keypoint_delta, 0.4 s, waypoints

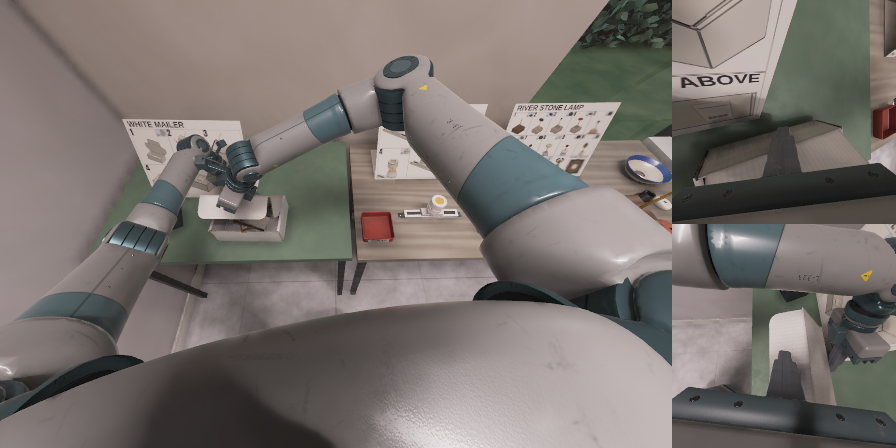R -326 574 375, -53 84 10, 19 0 98, 0. L -319 718 527, 42 91 1, 91 -42 1, 0. Base. Camera 784, 0 88 48, 100 0 0

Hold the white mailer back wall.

R505556494501501501501500501 L500500500504499498496503498 B500500500
